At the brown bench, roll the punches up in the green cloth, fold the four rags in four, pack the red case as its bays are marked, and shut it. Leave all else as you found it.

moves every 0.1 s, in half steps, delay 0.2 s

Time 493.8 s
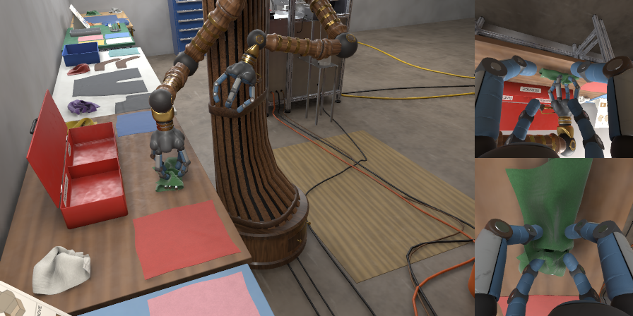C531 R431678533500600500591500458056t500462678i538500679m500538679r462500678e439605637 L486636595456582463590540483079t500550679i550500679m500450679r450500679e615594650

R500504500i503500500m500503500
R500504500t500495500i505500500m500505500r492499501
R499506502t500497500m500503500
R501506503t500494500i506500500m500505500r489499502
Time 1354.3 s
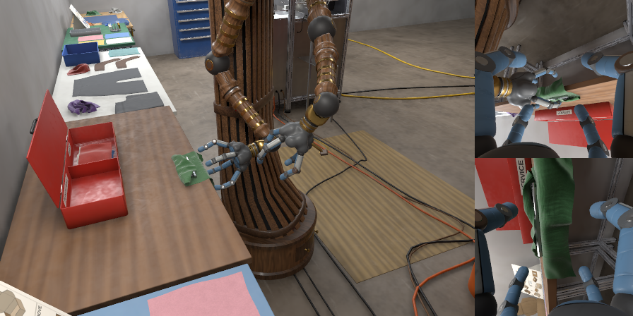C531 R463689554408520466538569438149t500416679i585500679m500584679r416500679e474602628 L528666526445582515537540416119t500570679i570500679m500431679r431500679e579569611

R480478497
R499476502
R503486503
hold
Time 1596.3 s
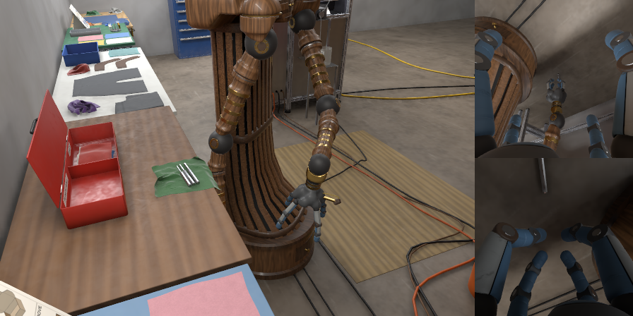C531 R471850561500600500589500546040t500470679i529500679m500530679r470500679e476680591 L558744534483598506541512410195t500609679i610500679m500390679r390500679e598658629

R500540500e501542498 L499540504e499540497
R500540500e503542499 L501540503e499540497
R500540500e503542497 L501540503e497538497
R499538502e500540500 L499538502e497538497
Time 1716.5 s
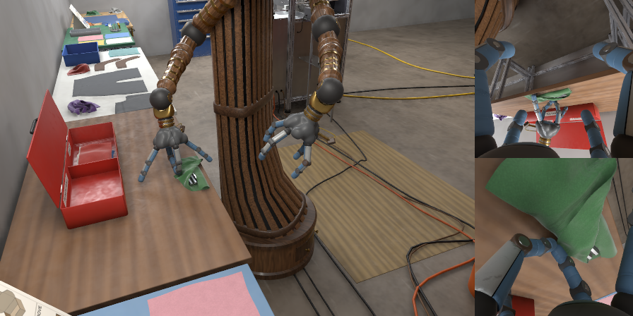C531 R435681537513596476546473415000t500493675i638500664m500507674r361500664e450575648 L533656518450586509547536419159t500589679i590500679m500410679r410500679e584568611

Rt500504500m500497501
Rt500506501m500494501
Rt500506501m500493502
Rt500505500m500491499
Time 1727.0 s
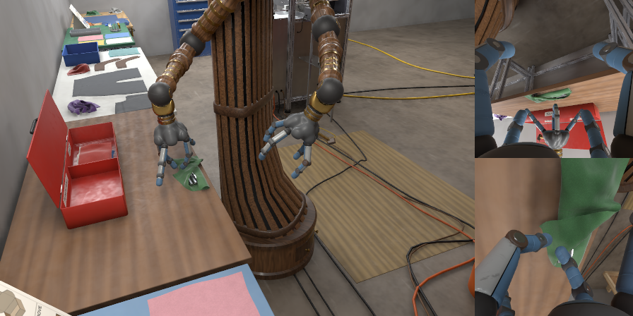C531 R438672533510600499594490468016t500481679i646500658m500517679r354500658e449582635 L533655518450586509547536419159t500589679i590500679m500410679r410500679e584568611

R506496502503530503500t500494500m500506500e529526496
R508496501503530503500t500499500m500501500
R506498500501530503500t500495500m500506500
R506498500501528503500t500499500m500501500
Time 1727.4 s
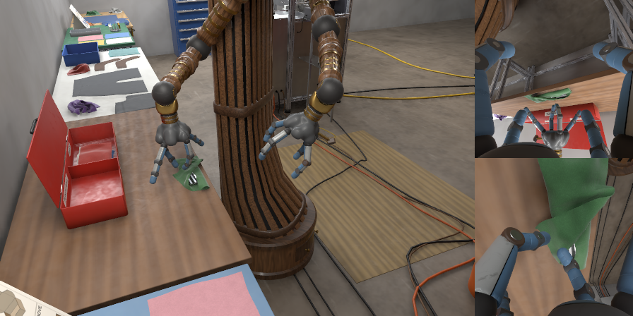C531 R440671533507600498585493448025t500478679i646500657m500522679r354500657e455587636 L533655518450586509547536419159t500589679i590500679m500410679r410500679e584568611

R507498503503528503500t500494500m500506500
R508498501503530503500t500499500m500501500e510510495
R506498502501530503500t500494500m500506500e493496497
R506496502501528503500t500499500m500501500e483488500
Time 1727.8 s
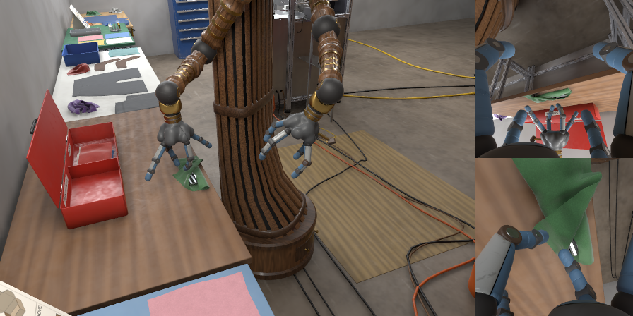C531 R441671533505600498571496430033t500473679i646500657m500526679r354500657e461591636 L533656518450586509547536419159t500589679i590500679m500410679r410500679e584568611

R506496502501528503500t500494500m500506500e493496497
R506498502501530503500t500499500m500501500e498500495
R508498501501530503500t500494500m500507500
R508496501503528503500t500493500m500508500e501504492
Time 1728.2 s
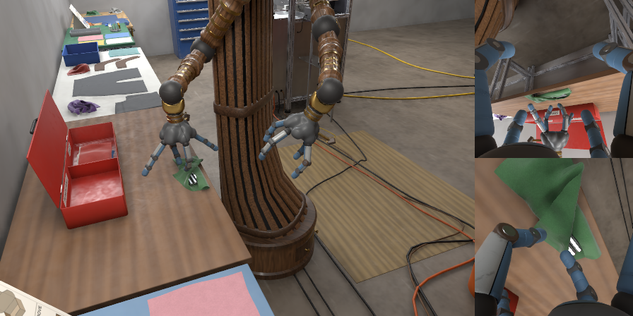C531 R442671533502600499556498417039t500470679i646500657m500529679r354500657e459590636 L533656518450586509547536419159t500589679i590500679m500410679r410500679e584568611

R506498502501520503500e492498493
hold
hold
R499498502
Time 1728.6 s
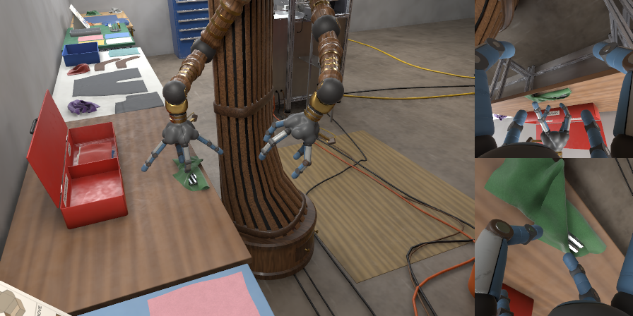C531 R444671533500600500538500407055t500462679i646500657m500537679r354500657e460590636 L533656518450586509547536419159t500589679i590500679m500410679r410500679e584568611

hold
R499498502499490497500
R497498501498476493500
R494500500497468490500
R494500500497466490500
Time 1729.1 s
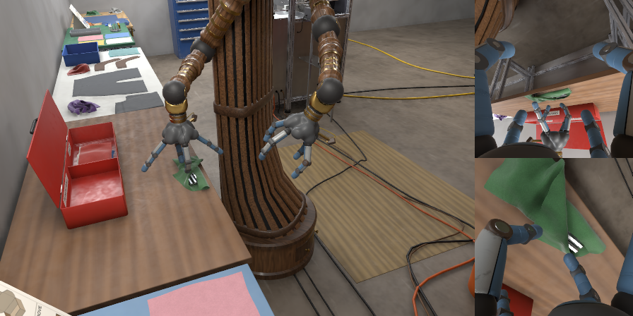C531 R444670533501600499541499409057t500462679i646500657m500538679r354500657e459590636 L533656518450586509547536419159t500589679i590500679m500410679r410500679e584568611

R496500500498466489500
R493498502498466489500
R494498500495466490500
R496500500495466490500m500501500
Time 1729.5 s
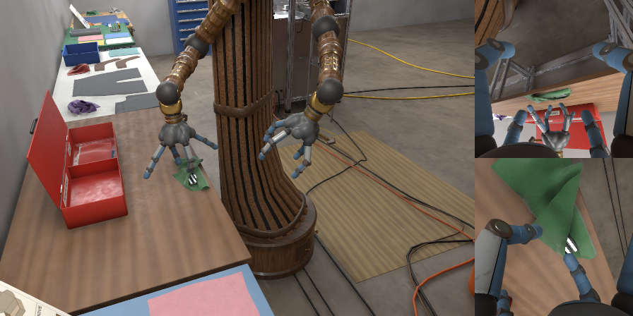C531 R443671532508600499562494422057t500462679i646500657m500538679r354500657e452585635 L533656518450586509547536419159t500589679i590500679m500410679r410500679e584568611

R497500501497468490500
R496498500497468490500
R494498500497466490500
R494500500498466489500
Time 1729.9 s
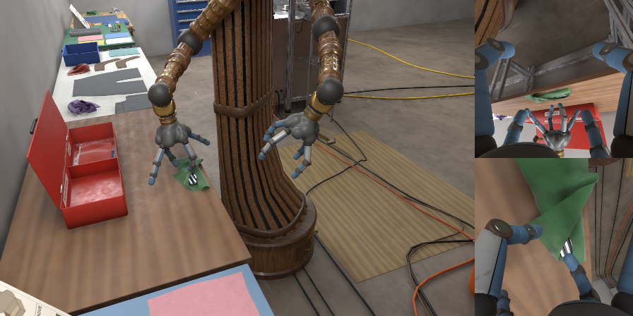C531 R442671532516599500579487440057t500462679i646500657m500539679r354500657e446581633 L533655518450586509547536419159t500589679i590500679m500410679r410500679e584568611

R496500499496468488500
R496500499495468490500
R496500500497466490500
R496498500497466490500t500499500
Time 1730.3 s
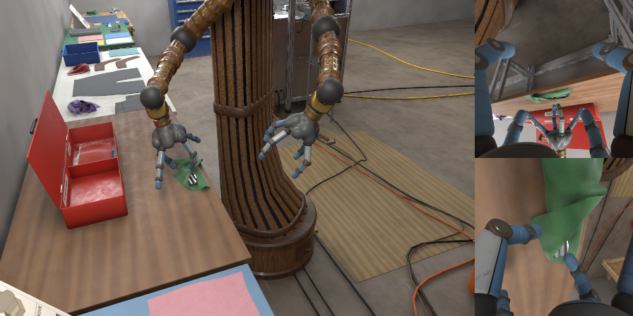C531 R441671531524597503590479463058t500462679i646500657m500539679r354500657e440577629 L533656518450586509547536419159t500589679i590500679m500410679r410500679e584568611

R496498500497468490500
R496500499497468490500e492502469
R494500500497466490500e505516470
R496500500497466490500
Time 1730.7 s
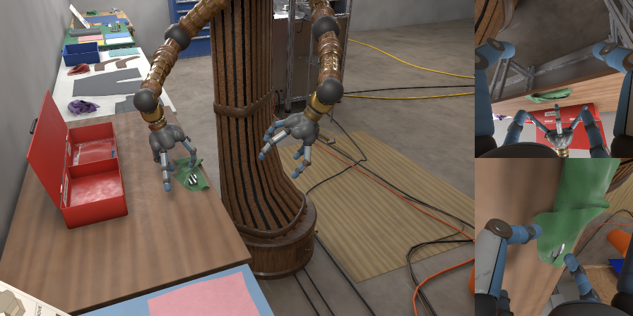C531 R440671531530595508595472487058t500461679i646500657m500539679r354500657e435573624 L533656518450586509547536419159t500589679i590500679m500410679r410500679e584568611

R498500499497468490500e491500467
R496500499497468490500
R496500499497466490500
R496498499497466490500
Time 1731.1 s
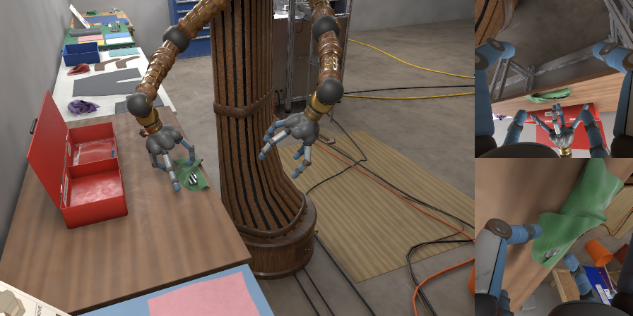C531 R440671531534593514593464512059t500461679i646500657m500539679r354500657e435574619 L533655518450586509547536419159t500589679i590500679m500410679r410500679e584568611

R496500499497466490500
R496498500497468490500m500501500
R496498500497468490500
R498500499497468490500
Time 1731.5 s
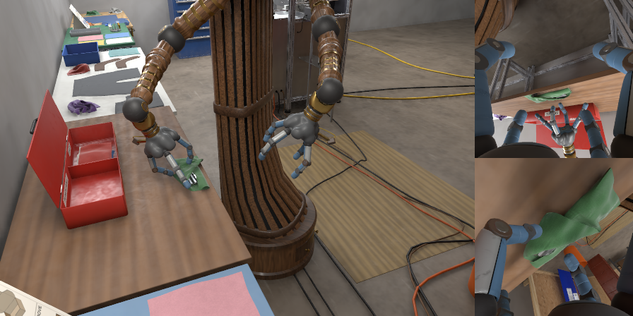C531 R439672530537590522583458536059t500461679i646500657m500539679r354500657e432572612 L533656518450586509547536419159t500589679i590500679m500410679r410500679e584568612

R500506500498476493500
R501512503
R503514503
R503516503
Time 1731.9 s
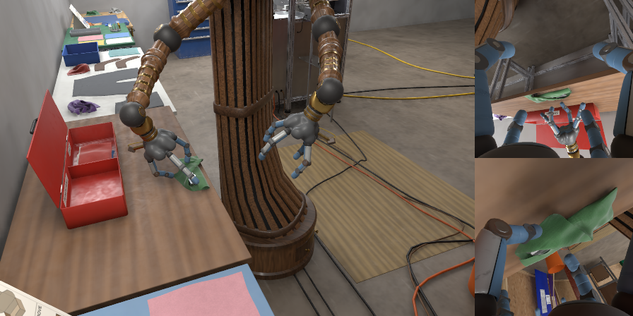C531 R438672530537588529570453554059t500461679i646500657m500540679r354500657e429570605 L533656518450586509547536419159t500589679i590500679m500410679r410500679e584568612

R502516505
R504516506
R506510507
R506504507
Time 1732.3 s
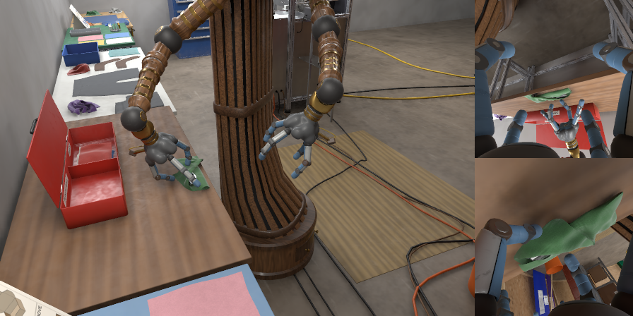C531 R439676530537588529569453555059t500461679i646500657m500540679r354500657e430572604 L533655518450586509547536419159t500589679i590500679m500410679r410500679e584568612

R507500509t500499500
R509500510
R509498510
R509498510t500498500
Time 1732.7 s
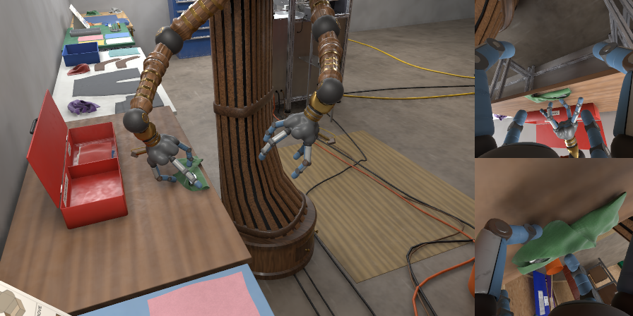C531 R440677531537588529569453555059t500461679i646500657m500540679r354500657e431572605 L533656518450586509547536419159t500589679i590500679m500410679r410500679e584568612

hold
R503500503
Rt500499501
hold
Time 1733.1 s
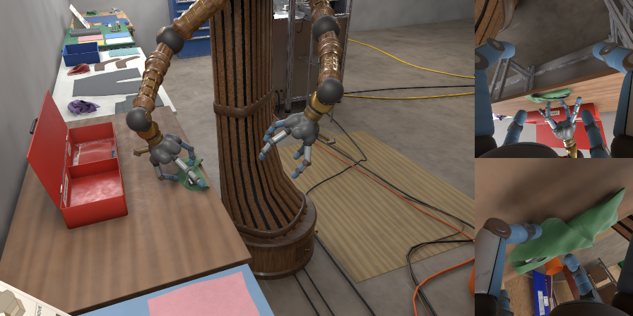C531 R441677533537588529570453555060t500460678i646500657m500540679r354500657e431573607 L533656518450586509547536419159t500589679i590500679m500410679r410500679e584568611

hold
R501496503
R500490504t500500501m500499500
R500486506496500505500t500502499i499500501m500496499r501500501e502502511
R502484507492500510500t500507497i496500504m500491497r504500504e510508529
R505486508488500515500t500504500i501500500m500497500r500501500e513508539
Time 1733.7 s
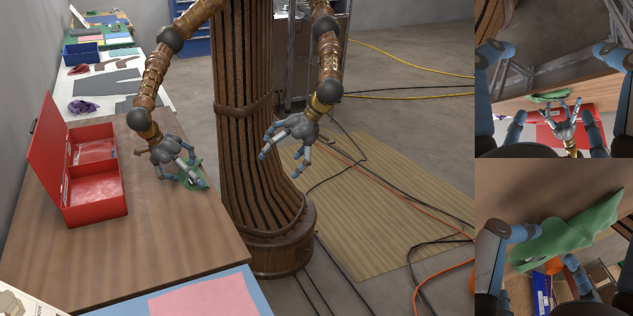C531 R442677533537588529569453555061t500460679i646500657m500540679r354500657e431572608 L533656518450586509547536419159t500589679i590500679m500410679r410500679e584568611

R505488508487500517500t500502499i499500500m500497499r500501500e518512543
R507492511487500519500t500498501i501500499m500503501r499500499e521514546
R507494511485500518500t500503501m500498501
R505496508489500511500t500506498i502500498m500492497r499499499
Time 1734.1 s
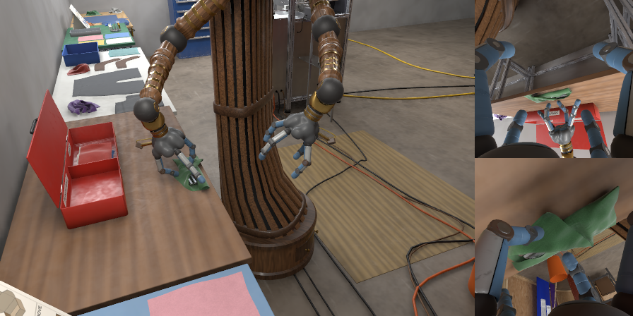C531 R442674534527594522574465558050t500465678i645500659m500535678r357500660e434574617 L533655518450586509547536419159t500589679i590500679m500410679r410500679e584568612

R503498503496500505500t500500501i503500497m500501500r498500498
Rt500501500m499500500r497500497
Rt500506498i502500498m500492498r499500499
Rt500499500i505500496m500502501r495500496
